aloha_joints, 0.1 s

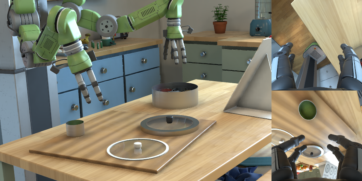R joints 33 -15 54 82 135 152 -34, 453 -348 123, 24 19 -95, -61 80 1, 60, tips 18 -38 139, 18 38 139, -18 39 147, -18 -39 147. L joints 25 -24 81 57 118 151 -134, 431 360 127, 0 0 -100, 69 -73 0, 126, tips 18 74 147, 18 -74 147, -18 -74 147, -18 74 147. Torso joints 779. Base. Camera 1224 -1503 446, -46 86 -22, 89 46 -5
[0.433, -0.418, 1.414, 0.987, 2.052, 2.628, -2.334, 1.00, 0.018, 0.074, 0.147, 0.018, -0.074, 0.147, -0.018, -0.074, 0.147, -0.018, 0.074, 0.147, 0.569, -0.265, 0.950, 1.431, 2.363, 2.650, -0.599, 0.48, 0.018, -0.038, 0.139, 0.018, 0.038, 0.139, -0.018, 0.039, 0.147, -0.018, -0.039, 0.147, 0.779, 0.000, 0.000, 0.000]

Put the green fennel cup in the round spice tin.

[0.433, -0.418, 1.414, 0.987, 2.052, 2.628, -2.334, 1.00, 0.018, 0.074, 0.147, 0.018, -0.074, 0.147, -0.018, -0.074, 0.147, -0.018, 0.074, 0.147, 0.649, -0.277, 1.059, 1.287, 2.329, 2.703, -0.882, 0.48, 0.018, -0.038, 0.139, 0.018, 0.038, 0.139, -0.018, 0.039, 0.147, -0.018, -0.039, 0.147, 0.779, 0.000, 0.000, 0.000]
